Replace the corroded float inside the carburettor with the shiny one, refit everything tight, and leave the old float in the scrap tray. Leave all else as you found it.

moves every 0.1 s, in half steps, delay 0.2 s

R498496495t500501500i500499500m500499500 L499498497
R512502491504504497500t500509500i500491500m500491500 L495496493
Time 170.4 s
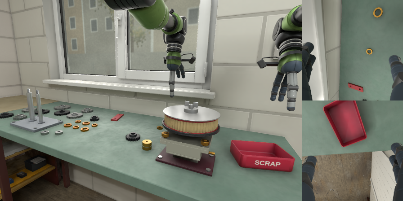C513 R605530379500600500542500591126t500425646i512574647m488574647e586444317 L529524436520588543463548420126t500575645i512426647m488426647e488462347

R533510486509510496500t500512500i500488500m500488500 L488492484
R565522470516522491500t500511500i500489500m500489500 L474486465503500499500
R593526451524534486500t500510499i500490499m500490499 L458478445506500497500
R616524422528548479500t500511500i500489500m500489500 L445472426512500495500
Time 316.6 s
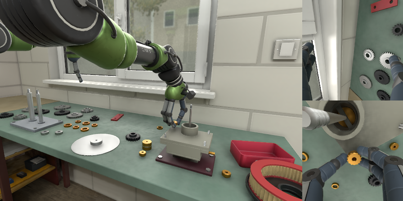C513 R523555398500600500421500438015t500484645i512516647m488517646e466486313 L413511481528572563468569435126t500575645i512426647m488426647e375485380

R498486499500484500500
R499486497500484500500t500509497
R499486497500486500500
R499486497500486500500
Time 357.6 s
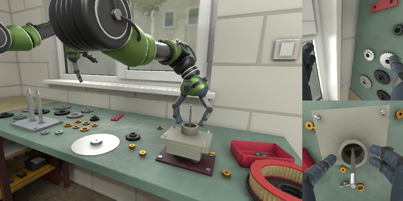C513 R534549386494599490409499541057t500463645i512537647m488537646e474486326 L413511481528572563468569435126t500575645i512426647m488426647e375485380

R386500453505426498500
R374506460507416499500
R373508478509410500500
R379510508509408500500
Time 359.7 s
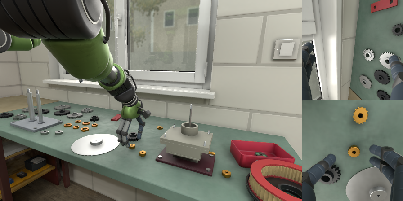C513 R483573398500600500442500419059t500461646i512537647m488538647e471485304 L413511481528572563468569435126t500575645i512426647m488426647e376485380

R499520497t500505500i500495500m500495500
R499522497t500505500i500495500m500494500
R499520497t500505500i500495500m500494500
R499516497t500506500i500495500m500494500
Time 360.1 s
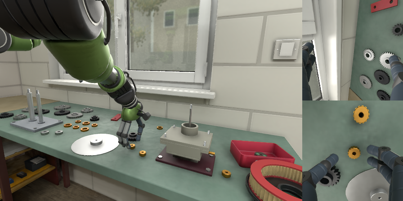C513 R483576398500600500442500419049t500467646i512532647m488533647e471485304 L413511481528572563468569435126t500575645i512426647m488426647e376485380

R499510497t500506500i500495500m500494500
R500506500t500506500i500495500m500494500
R500502500t500506500i500495500m500494500
Rt500506500i500495500m500494500
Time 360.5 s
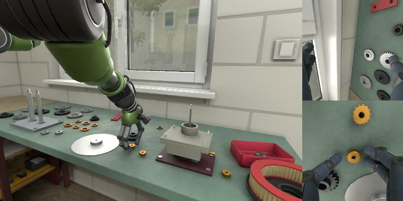C513 R483579398500600500442500419034t500474646i512526647m488525647e471485306 L413511481528572563468569435126t500575645i512426647m488426647e376485380

Rt500506500i500495500m500494500
Rt500506500i500495500m500494500
Rt500506500i500495500m500494500
Rt500503500i500495500m500494500
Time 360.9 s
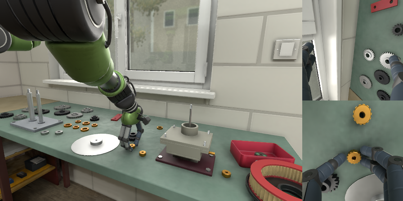C513 R483579398500600500442500419023t500480646i512521647m488519647e471485306 L413511481528572563468569435126t500575645i512426647m488426647e376485380

Rt500502499i500499499m500498499
R499500497t500506497i500496498m500495497
Rt500511495i500494497m500493496
Rt500512495i500492497m500491496
hold
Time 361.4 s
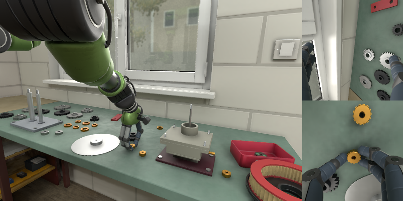C513 R483579398500600500442500419016t500483646i512518646m488516647e471485306 L413511481528572563468569435126t500575645i512426647m488426647e376485380

hold
R498496499m500491497
R498486499
R499470497
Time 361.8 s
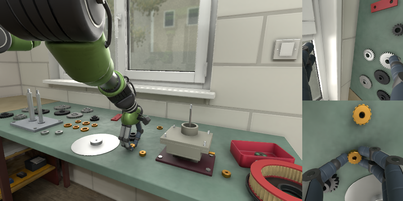C513 R483579398500600500442500419015t500485645i512517646m488516646e471485306 L413511481528572563468569435126t500575645i512426647m488426647e376485380

R501442498
R501414498
R505392498500502500500
R515384497
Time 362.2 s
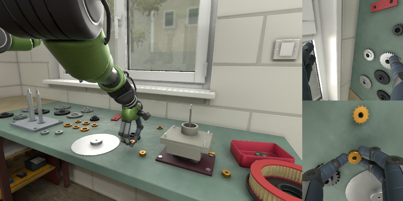C513 R483571398500600501442500419015t500485645i512518646m488516646e471484303 L413511481528572563468569435126t500575645i512426647m488426647e376485380

R540394497498506499500
R567414498498510499500
R597440499498516499500
R617464496500518500500
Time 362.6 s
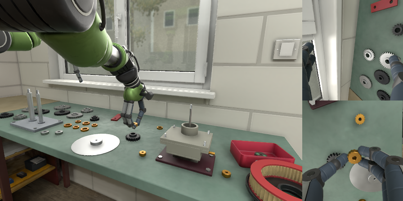C513 R489554398500600500439500421015t500485645i512517646m488516646e469483299 L413511481528572563468569435126t500575645i512426647m488426647e376485380

R630482496500520500500
R632492497500520500500
R618498497500518500500
R599502495499514497500
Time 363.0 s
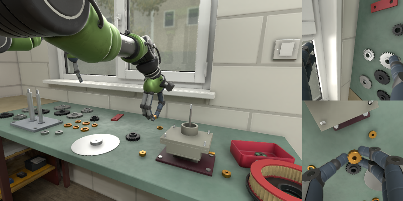C513 R506549398499600500432500427015t500485645i512517646m488516646e465484303 L413511481528572563468569435126t500575645i512426647m488426647e376485380

R566512496499510497500
R539518496
R517516498
hold
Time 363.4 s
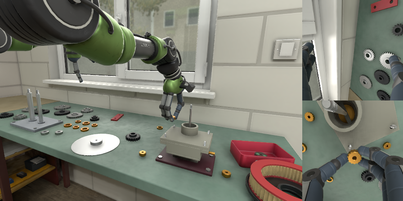C513 R522551398499600500426499432015t500485645i512517646m488516646e466486312 L413511481528572563468569435126t500575645i512426647m488426647e375485380

hold
hold
hold
R500500500
R500502500
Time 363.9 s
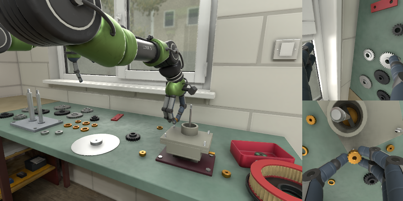C513 R523552398500600500426500433015t500485645i512517646m488516646e466486312 L413511481528572563468569435126t500575645i512426647m488426647e375485380

R500508500
R498514499
R499518497
R499518497
hold
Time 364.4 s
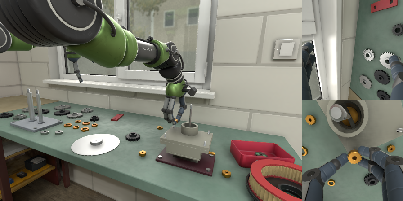C513 R523554398500600500426500433015t500485645i512517646m488516646e466486313 L413511481528572563468569435126t500575645i512426647m488426647e375485380

hold
R499502497
hold
hold
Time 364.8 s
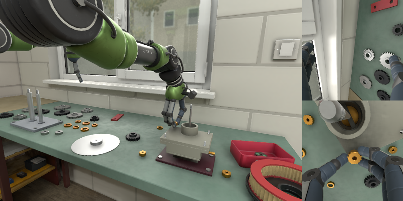C513 R523556398500600500426500433015t500485645i512517646m488516646e466486313 L413511481528572563468569435126t500575645i512426647m488426647e375485380

R499498497
Rt500505499i500496499m500495499
R499500497t500501500i500500501m500499500
Rt500499500i500502500m500502500
Rt500498500i500503500m500503500
R495502493t500496499i500504499m500504499
R485502485t500493500i500507500m500507500
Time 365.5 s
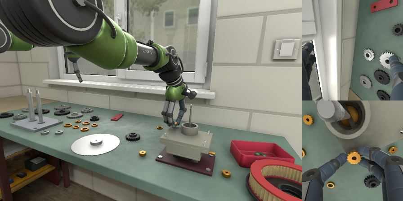C513 R523556398500600500426500433018t500483645i512518646m488517647e466486313 L413511481528572563468569435126t500575645i512426647m488426647e375485380

R481502471t500492500i500504500
R489500457t500493500m500504500
R490500449
R481500448i500501500
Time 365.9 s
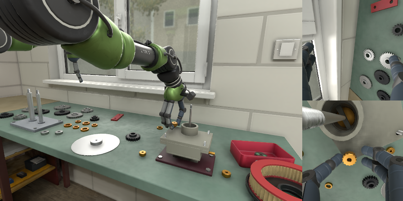C513 R521556395500600500426500433036t500471646i512523646m488524647e464485310 L413512481528572563468569435126t500575645i512426647m488426647e376485380

R464502462t500505499
R450502484t500508499
R450500511t500509499
R462500536t500506499
